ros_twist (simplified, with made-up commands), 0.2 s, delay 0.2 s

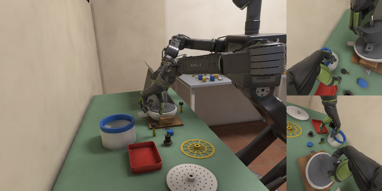R 484 69 156, 0 0 -100, 72 69 0, 48, tips 15 16 124, 24 79 125, 7 80 126, -10 42 56, -22 42 51. L 532 245 130, 1 0 -100, -90 43 -1, 55, tips 15 -12 125, 24 -82 126, 6 -82 125, -10 -40 66, -21 -39 60. Base. Camera 519 1033 457, 6 -95 -31, -100 -4 -7

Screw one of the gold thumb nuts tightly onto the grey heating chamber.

right_twist: {linear: {x: 0.000, y: 0.000, z: -0.013}, angular: {x: 0.00, y: 0.00, z: 0.00}}
right_gripper: {position: 0.034}
right_thumb: {thumb_x: 0.000, thumb_y: 0.000, thumb_z: 0.000}
right_index: {index_x: 0.000, index_y: 0.000, index_z: 0.000}
right_middle: {middle_x: 0.000, middle_y: 0.000, middle_z: 0.000}
right_ring: {ring_x: 0.000, ring_y: 0.000, ring_z: 0.000}
right_little: {little_x: 0.000, little_y: 0.000, little_z: 0.000}
left_twist: {linear: {x: 0.000, y: 0.000, z: 0.000}, angular: {x: 0.00, y: 0.00, z: 0.00}}
left_gripper: {position: 0.055}
left_thumb: {thumb_x: 0.000, thumb_y: 0.000, thumb_z: 0.000}
left_index: {index_x: 0.000, index_y: 0.000, index_z: 0.000}
left_middle: {middle_x: 0.000, middle_y: 0.000, middle_z: 0.000}
left_ring: {ring_x: 0.000, ring_y: 0.000, ring_z: 0.000}
left_little: {little_x: 0.000, little_y: 0.000, little_z: 0.000}
cmd_vel: {linear: {x: 0.000, y: 0.000}, angular: {z: 0.00}}
